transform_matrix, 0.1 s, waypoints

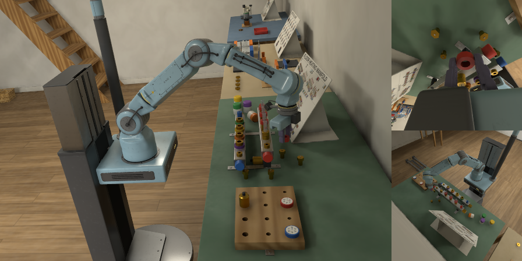R 662 -161 968, 0 1 -100, -61 -79 0, 29. Base. Camera 538 -1337 1591, -15 89 -44, 99 11 -11
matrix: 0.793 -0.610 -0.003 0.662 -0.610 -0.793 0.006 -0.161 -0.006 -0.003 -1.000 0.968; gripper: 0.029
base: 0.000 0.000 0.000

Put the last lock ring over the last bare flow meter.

matrix: 0.833 -0.553 -0.004 0.635 -0.553 -0.833 0.006 -0.129 -0.006 -0.003 -1.000 1.008; gripper: 0.000
